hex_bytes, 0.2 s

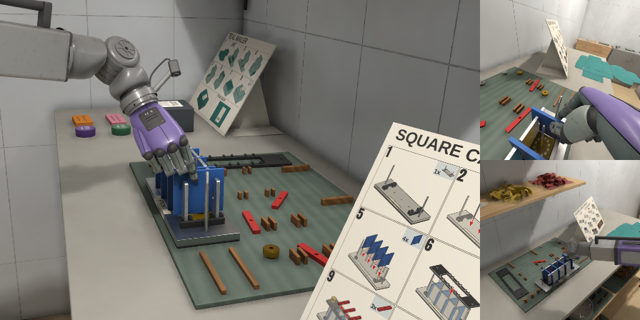R -74 315 860, 38 90 22, 40 6 -92, 0, tips 20 42 123, 19 57 121, 7 33 71, -8 29 64, -17 31 56. Base. Camera 1229, 1 32 95, 100 -4 0

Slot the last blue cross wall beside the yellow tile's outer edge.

7E580483880180A7F1FFF800800800800800800800800800800800800800800800800800800
